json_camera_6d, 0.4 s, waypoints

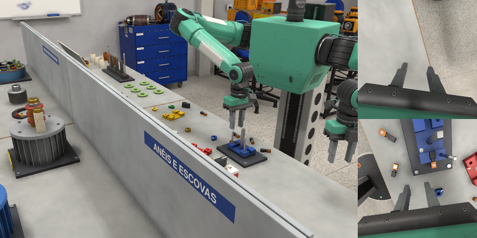R 224 23 1302, -1 92 40, -86 20 -47, 32. L 491 120 1020, -1 92 40, 100 -2 6, 43. Base. Camera 622, 1 -91 -40
{"right": {"position": [0.224, 0.023, 1.302], "rotation": [0.507, 0.350, -0.788, -0.862, 0.195, -0.468], "gripper": 0.032}, "left": {"position": [0.491, 0.120, 1.020], "rotation": [-0.067, -0.395, 0.916, 0.998, -0.021, 0.064], "gripper": 0.043}, "base": [0.000, 0.000, 0.000]}

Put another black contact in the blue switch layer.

{"right": {"position": [0.243, 0.024, 1.346], "rotation": [0.482, 0.355, -0.801, -0.876, 0.192, -0.443], "gripper": 0.032}, "left": {"position": [0.491, 0.120, 1.020], "rotation": [-0.067, -0.395, 0.916, 0.998, -0.021, 0.064], "gripper": 0.043}, "base": [0.000, 0.000, 0.000]}
